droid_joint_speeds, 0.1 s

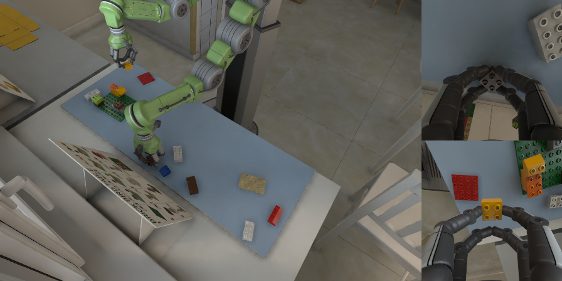R joints -9 -20 76 58 119 149 122, 475 -136 117, 1 0 -100, 99 11 1, 25, tips 19 -20 146, 18 21 146, -18 5 140, -18 -5 141. L joints 15 29 13 61 134 128 62, 591 331 32, 0 0 -100, -53 85 0, 9, tips 18 13 147, 18 -12 147, -18 -14 147, -18 15 147. Torso joints 658. Base. Camera 743 884 919, -36 -46 -81, -83 55 6

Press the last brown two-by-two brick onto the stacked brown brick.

[0.05, -0.06, -0.13, 0.16, 0.08, -0.11, 0.10, 0.92, 0.000, 0.000, 0.000, 0.000, 0.000, 0.000, 0.000, 0.000, 0.000, 0.000, 0.000, 0.000, 0.00, -0.02, 0.09, 0.03, -0.10, 0.16, -0.11, 1.00, -0.004, -0.115, -0.059, 0.000, 0.155, -0.093, 0.000, 0.157, -0.093, 0.000, -0.157, -0.093, 0.000, 0.000, 0.000, 0.00]
